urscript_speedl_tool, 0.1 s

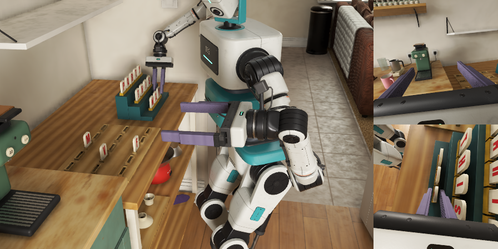R -162 698 1755, -8 91 -41, -98 0 20, 24. L -35 394 803, -95 7 29, 29 -5 96, 128. Base. Camera 760, -1 45 89, 100 3 0

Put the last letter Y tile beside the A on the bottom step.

speedl(in_tool([0.000, 0.000, 0.000, 0.00, 0.00, 0.00]), a=5) # right
rq_move(208) # right
speedl(in_tool([0.000, 0.000, 0.000, 0.00, 0.00, 0.00]), a=5) # left
rq_move(0) # left
set_base([0.000, 0.000, 0.00])
